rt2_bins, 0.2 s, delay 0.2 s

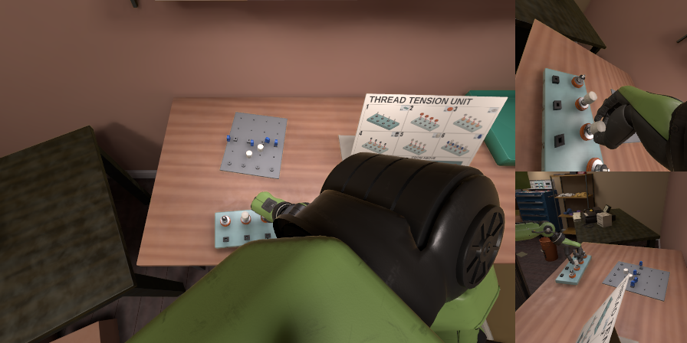R 257 -208 80, 4 -19 -98, 98 19 0, 16, tips 12 30 124, 24 61 125, 6 62 124, -10 43 56. Base. Head -40 62. Camera 99 -41 785, 36 -30 -88, -64 -77 0

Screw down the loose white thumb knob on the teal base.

0 128 127 128 143 128 105 252 129 128 127 128 128 128 128 128 128 128 128 128 128 128 128 128 128
